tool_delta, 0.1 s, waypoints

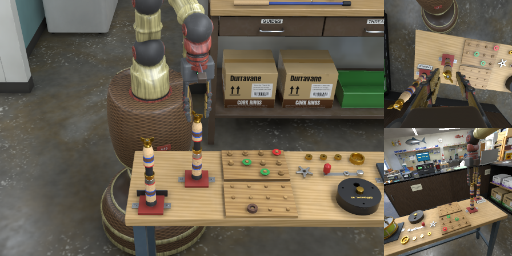R 19 873 1283, 1 100 -1, 98 0 19, 45. Base. Camera 1153, 0 59 81, 100 0 0

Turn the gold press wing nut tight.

R499500500500500501464 B500501500
